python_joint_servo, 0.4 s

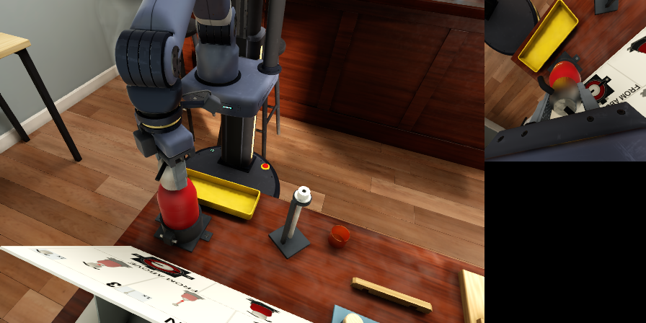R joints -16 47 59 0 74 45, 600 159 190, 0 1 -100, 48 88 1, 49. Torso joints 510. Camera 893 397 590, -67 -23 -71, -36 93 4
arm.servo_j([-0.282, 0.820, 1.029, 0.006, 1.287, 0.780])
arm.gripper.move(0.049)
torso.move(0.510)

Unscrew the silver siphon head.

arm.servo_j([-0.285, 0.815, 1.037, 0.002, 1.274, -0.087])
arm.gripper.move(0.039)
